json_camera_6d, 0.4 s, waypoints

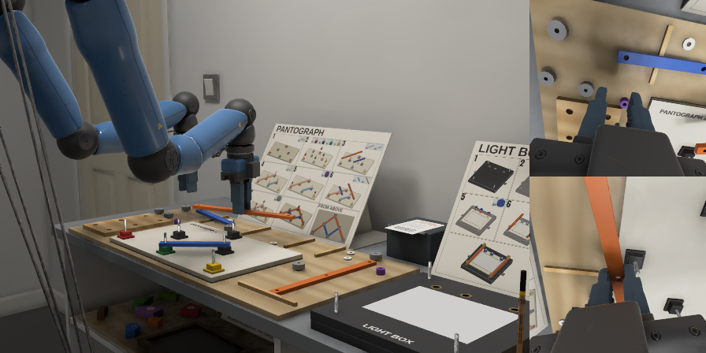R -55 76 1553, 2 99 17, -54 15 -83, 17. L -211 29 1786, 1 99 16, 65 11 -76, 28. Base. Camera 1248, -1 -99 -16
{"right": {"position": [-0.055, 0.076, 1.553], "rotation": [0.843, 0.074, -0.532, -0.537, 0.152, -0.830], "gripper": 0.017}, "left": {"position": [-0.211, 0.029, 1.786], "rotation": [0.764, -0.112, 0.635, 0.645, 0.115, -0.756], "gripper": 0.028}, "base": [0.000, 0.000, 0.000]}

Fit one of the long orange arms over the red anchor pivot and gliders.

{"right": {"position": [-0.158, 0.079, 1.548], "rotation": [0.975, 0.026, -0.220, -0.221, 0.160, -0.962], "gripper": 0.000}, "left": {"position": [-0.211, 0.029, 1.786], "rotation": [0.764, -0.113, 0.635, 0.645, 0.115, -0.756], "gripper": 0.028}, "base": [0.000, 0.000, 0.000]}
